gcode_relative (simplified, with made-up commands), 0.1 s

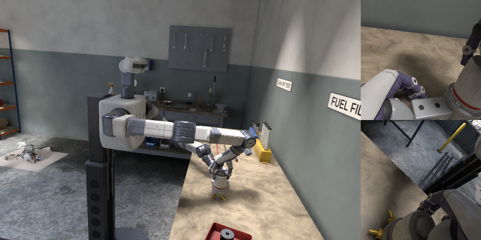R 592 -158 987, 1 0 -100, -98 -18 -1, 52, tips 15 13 124, 24 81 125, 6 80 125, -10 40 65, -21 39 59. L 596 -80 900, 0 -76 -64, -100 -1 0, 28, tips 15 -25 124, 24 -67 125, 7 -68 125, -10 -43 56, -22 -41 51. Base. Camera 515 -1205 1531, -13 96 -26, 99 15 7

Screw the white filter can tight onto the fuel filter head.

T1 G91 G1 X0.0 Y0.2 Z0.6 A0.2 B0.2 C-9.2 S36.2
T1 M100 (thumb) 0.5 2.1 -1.2
T1 M100 (index) -0.2 -1.6 -1.0
T1 M100 (middle) -0.2 -1.4 -0.5
T1 M100 (ring) 0.0 -0.1 -1.1
T1 M100 (little) 0.5 0.1 -1.1
T2 G91 G1 X0.0 Y0.0 Z0.0 A0.0 B0.0 C0.0 S12.9
